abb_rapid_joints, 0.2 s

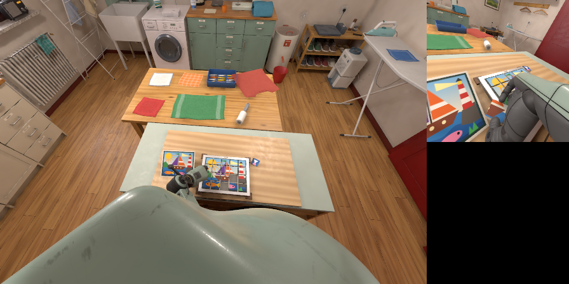R joints -80 -6 99 -38 -79 103, 276 398 57, 6 32 -94, 97 -23 -1, 24, tips 23 26 129, 22 85 131, 8 54 76, -13 52 67. Torso joints 783. Base. Head 46 55. Camera 80 51 952, 39 41 -82, 72 -69 0
MoveAbsJ [-80.3,-5.7,98.7,-38.1,-79.3,102.8], vmax, fine, tool0;
g_MoveTo 24.0;
Set_thumb [22.6,26.5,128.9];
Set_index [22.3,85.4,130.6];
Set_middle [8.1,53.7,75.6];
Set_ring [-13.4,51.8,67.1];
Set_torso [782.8];
Set_base [0.0,0.0,0.0];
Set_head [46.1,55.5];

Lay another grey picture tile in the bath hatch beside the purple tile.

MoveAbsJ [-71.1,-10.0,102.6,-33.2,-68.0,88.0], vmax, fine, tool0;
g_MoveTo 8.6;
Set_thumb [22.4,36.4,125.7];
Set_index [24.4,76.3,127.3];
Set_middle [8.1,53.5,75.7];
Set_ring [-13.3,51.9,67.0];
Set_base [-0.3,0.0,0.0];
Set_head [46.0,55.5];
